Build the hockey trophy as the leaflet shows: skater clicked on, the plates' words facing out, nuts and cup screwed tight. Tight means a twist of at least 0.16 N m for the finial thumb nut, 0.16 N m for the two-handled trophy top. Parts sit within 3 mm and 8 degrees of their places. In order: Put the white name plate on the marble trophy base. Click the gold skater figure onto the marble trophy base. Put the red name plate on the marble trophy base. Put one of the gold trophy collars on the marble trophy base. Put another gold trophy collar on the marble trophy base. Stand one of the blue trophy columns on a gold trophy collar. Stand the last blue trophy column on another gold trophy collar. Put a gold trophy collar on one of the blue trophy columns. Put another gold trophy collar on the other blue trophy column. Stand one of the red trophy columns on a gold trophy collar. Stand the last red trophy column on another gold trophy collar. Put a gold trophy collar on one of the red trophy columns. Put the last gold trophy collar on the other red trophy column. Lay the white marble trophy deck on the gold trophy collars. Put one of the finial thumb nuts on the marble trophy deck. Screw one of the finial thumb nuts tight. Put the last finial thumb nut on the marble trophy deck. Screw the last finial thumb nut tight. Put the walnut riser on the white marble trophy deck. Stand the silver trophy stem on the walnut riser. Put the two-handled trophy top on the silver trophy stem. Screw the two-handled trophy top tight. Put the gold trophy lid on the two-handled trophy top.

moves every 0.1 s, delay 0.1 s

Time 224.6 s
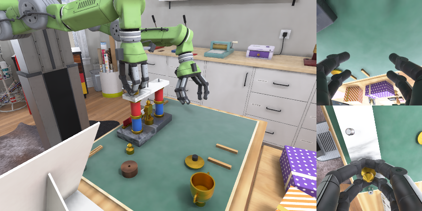C526 R477559391500600500564500424000t519491647i518498643m482506647r482499643e404502417 L532581421520590462589500546068t518542646i518458646m482458647r482542646e455521488

R499501501500533500500
R499501501500533499500
R499501501500531499500
R499501501501520500500r500524484
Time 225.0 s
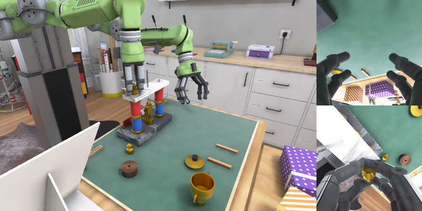C526 R477559391500600499520499402000t519490647i518498643m482508648r482500643e404499417 L532581421520590462589500546068t518542646i518458646m482458647r482542646e455521488

hold
Rm500463476
R500501501500501499500
hold
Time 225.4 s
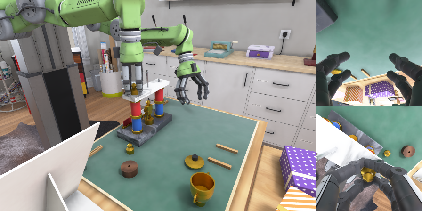C526 R477558391500600500503500400000t519489648i518497643m482508648r482500643e404498417 L532581421520590462589500546068t518542646i518458646m482458647r482542646e455521488

hold
R500501501500517500500e502506499 Le501498499
R500501502500534500500
R500501501500540499500
